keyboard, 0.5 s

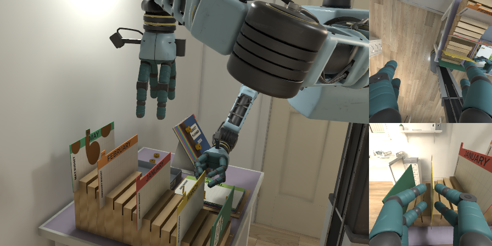R 94 511 967, -35 21 -91, -93 0 36, 13, tips 19 -15 131, 19 15 131, -19 15 131, -19 -15 131. L -42 202 686, 0 100 0, 11 0 99, 112, tips 19 66 131, 19 -66 131, -19 -66 131, -19 66 131. Base. Camera 663, 2 33 94, 100 -6 0

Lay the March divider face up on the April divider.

R> a1 f2 s1 x8 thumb 0 4 0 index 0 -5 0 middle 0 -6 1 ring 0 5 0
